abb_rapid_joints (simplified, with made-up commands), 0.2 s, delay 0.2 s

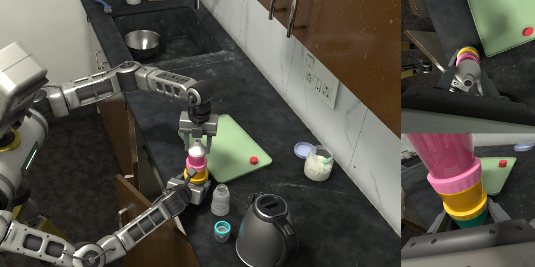R joints 55 -5 -60 57 -95 36 -45, 539 219 24, 23 89 -39, 97 -25 -1, 78. L joints 98 34 -82 70 -88 104 126, 540 224 163, 0 0 -100, 100 -1 0, 54. Torso joints 350. Base. Camera 638 -936 1207, -6 76 -65, 99 11 4
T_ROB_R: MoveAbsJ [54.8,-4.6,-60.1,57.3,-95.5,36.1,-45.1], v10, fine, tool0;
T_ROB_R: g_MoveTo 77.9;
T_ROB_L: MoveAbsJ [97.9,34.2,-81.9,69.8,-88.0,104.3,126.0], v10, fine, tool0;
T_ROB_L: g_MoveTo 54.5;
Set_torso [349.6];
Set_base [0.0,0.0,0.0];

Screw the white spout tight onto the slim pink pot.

T_ROB_R: MoveAbsJ [54.9,-4.6,-60.3,57.4,-95.6,36.0,-44.9], v10, fine, tool0;
T_ROB_R: g_MoveTo 69.0;
T_ROB_L: MoveAbsJ [97.5,34.2,-81.5,70.0,-88.4,104.4,99.9], v10, fine, tool0;
T_ROB_L: g_MoveTo 49.3;
Set_base [-0.1,0.0,0.0];
